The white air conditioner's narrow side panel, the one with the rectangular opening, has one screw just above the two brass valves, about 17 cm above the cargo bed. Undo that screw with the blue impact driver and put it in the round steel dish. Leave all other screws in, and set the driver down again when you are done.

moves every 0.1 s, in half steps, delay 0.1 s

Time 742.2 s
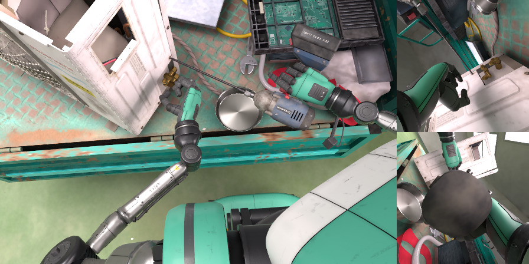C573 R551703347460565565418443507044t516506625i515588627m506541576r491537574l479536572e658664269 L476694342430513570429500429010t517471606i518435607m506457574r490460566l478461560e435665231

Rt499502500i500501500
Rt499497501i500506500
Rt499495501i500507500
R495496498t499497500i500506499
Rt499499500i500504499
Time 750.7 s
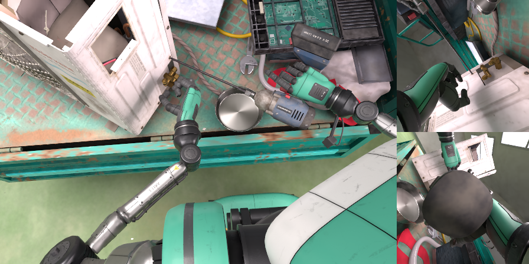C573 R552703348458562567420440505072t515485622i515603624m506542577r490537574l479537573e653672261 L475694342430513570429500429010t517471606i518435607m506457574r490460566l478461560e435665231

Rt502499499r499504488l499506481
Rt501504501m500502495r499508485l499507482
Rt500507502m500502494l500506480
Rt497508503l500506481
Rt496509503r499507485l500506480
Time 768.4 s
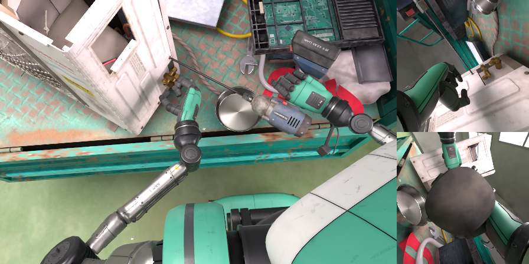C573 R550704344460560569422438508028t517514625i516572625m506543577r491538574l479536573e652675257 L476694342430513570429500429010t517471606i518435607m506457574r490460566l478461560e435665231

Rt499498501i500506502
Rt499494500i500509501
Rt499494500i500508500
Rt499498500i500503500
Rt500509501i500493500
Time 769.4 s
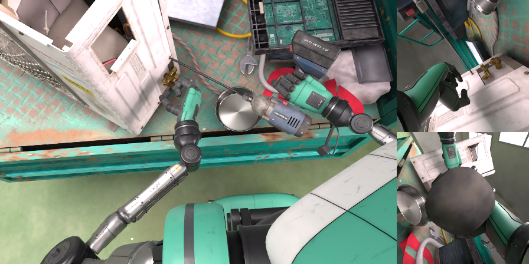C573 R550704344460560569422438508027t516515625i516571625m506543577r491538574l479536573e652675256 L476694342430513570429500429010t517471606i518435607m506457574r490460566l478461560e435665231

Rt499494501i500509502
Rt499492500i500509501
Rt500494500i500507500
Rt500506501i500496500
Rt500518501i501485499
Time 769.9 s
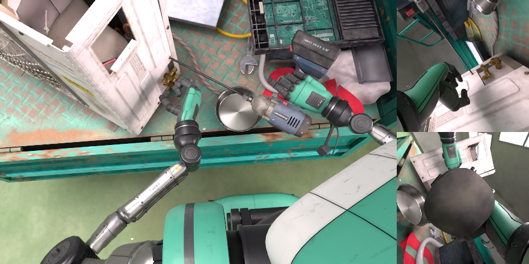C573 R550705344460560569422438509046t516502625i515584626m506543577r491538574l479536573e652675257 L476694342430513570429500429010t517471606i518435607m506457574r490460566l478461560e435665231

Rt500524500i501481498
hold
hold
Rt499504501i500499501
Rt499497501i500506502
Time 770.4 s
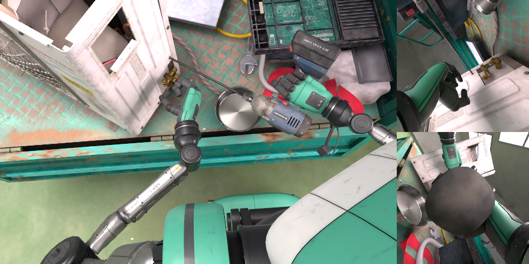C573 R550705343460560569422438508027t516515625i516572625m506543577r491538574l479536573e652675256 L476694342430513570429500429010t517471606i518435607m506457574r490460566l478461560e435665231

Rt499493500i500509501
R499498507t499493500i500508500
Rt499501500i501500500
Rt500514500i501488499 L497500499
R495504498t501525500i502479498
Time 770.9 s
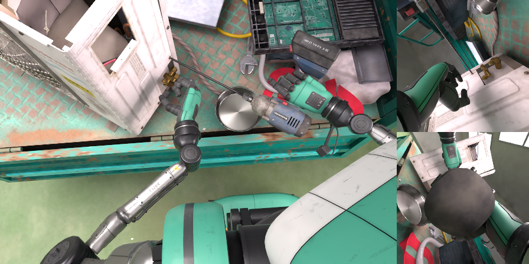C573 R550705344460560569422438509044t515503625i516582626m506543577r491538574l479536573e652675256 L475694342430513570430500429010t517471606i518435607m506457574r490460566l478461560e435665231

Rt501523499
Rt500514500i501491499
Rt499501501i500501501
Rt499493501i499508501
R499500507t498491500i499510501
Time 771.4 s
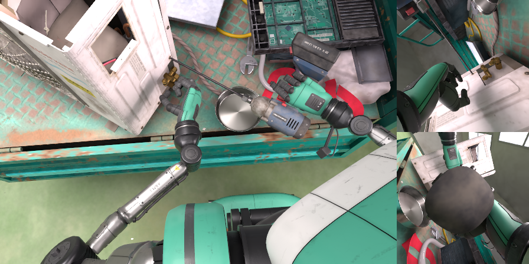C573 R550706342460561568422438509030t517513626i516575626m506543577r491538574l479536573e652675256 L476694342430513570429500429010t517471606i518435607m506457574r490460566l478461560e435665231

Rt499492500i500508500
Rt499501500i500500501
Rt500515500i501488499
Rt501526499i502478497
hold
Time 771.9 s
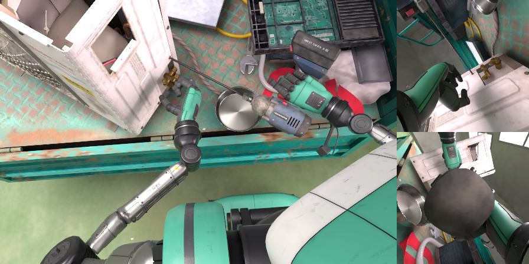C573 R550705344460560569422438509042t516505625i516581626m506543577r491538574l479536573e652675257 L476694342430513570430500429010t517471606i518435607m506457574r490460566l478461560e435665231

Rt500513500i501491499
Rt499499501i500504501
Rt498493501i499509502
Rt499491501i499510502
Rt499492500i499508500
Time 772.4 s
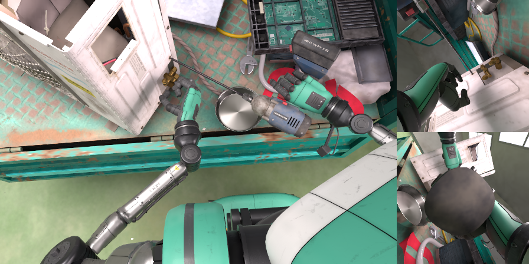C573 R550705344460560569422438508036t516509625i516579626m506543577r491538574l479536573e652675256 L476694342430513570430500429010t517471606i518435607m506457574r490460566l478461560e435665231

Rt500498500i500503500
R495504498t500510501i501492500
Rt500524500i501480498
Rt500527499i501477497
Ri501482497
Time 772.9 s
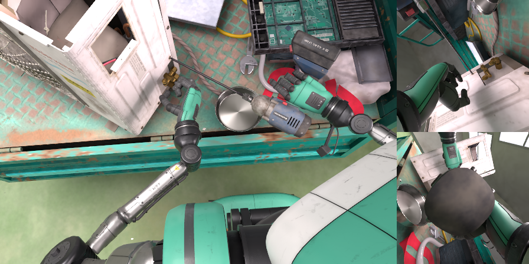C573 R550705344460560569422439508032t516511626i516574625m506543577r491538574l479536573e652675257 L476694342430513570429500429010t517471606i518435607m506457574r490460566l478461560e435665231

Rt500510500i501494500
Rt499498501i500503501
Rt499492501i500508502
R505496520t498490500i500510501
R507504523t499492500i500510500
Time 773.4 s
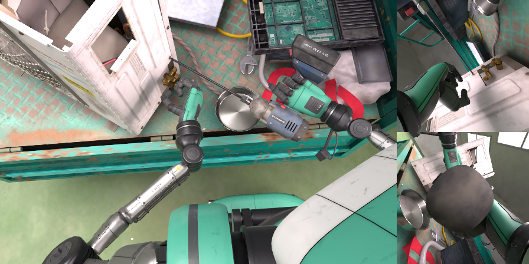C573 R549705341459560569423437509034t516511626i516577626m506543577r491537574l479536573e651676254 L476693342430513570429500429010t517471606i518435607m506457574r490460566l478461560e435665231

R499498507t499494500i500507500 L496502502
R498498505t500506501i500496500 L502500499
Rt500519500i501483499
Rt501528499i502475497
R494504496
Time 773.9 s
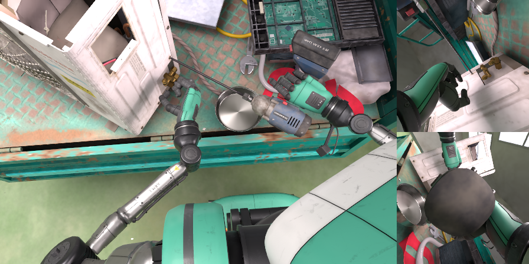C573 R550705344460560569422438509036t516509625i516576626m506543577r491538574l479536573e652675256 L475694342430513570430500429010t517471606i518435607m506457574r490460566l478461560e435665231

Rt500514500i501490499
Rt499500501i500502501 L496500500
Rt498491501i499509502
R507496519t498489500i499511501
R513504521t499491500i500510500
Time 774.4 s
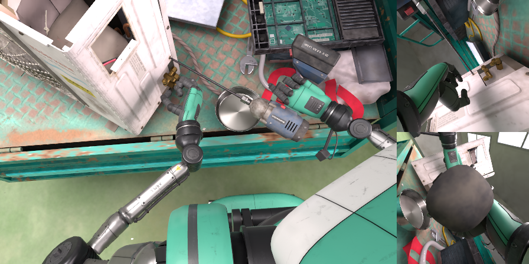C573 R549705341459560569423437509034t516510626i515577626m506542577r491537574l479536573e651676254 L476693342430513570429500429010t517471606i518435607m506457574r490460566l478461560e435665231

Rt499497500 L497500499
R498504496t500510501i501493500
R496504497t500523500i501481498
Rt501527499i502477497 L497500499
hold
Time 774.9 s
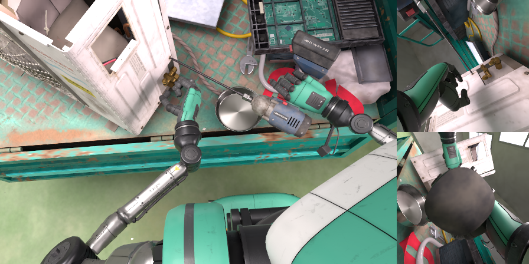C573 R550705343460560569421439508032t516511626i516574625m506543577r491538575l479536573e652675257 L476694342430513570429500429010t517471606i518435607m506457574r490460566l478461560e435665231

Rt500511500i501493500
Rt499498501i500504502 L497500499
Rt498492501i499509502
Rt498491501i499509501
Rt499492500i500508500
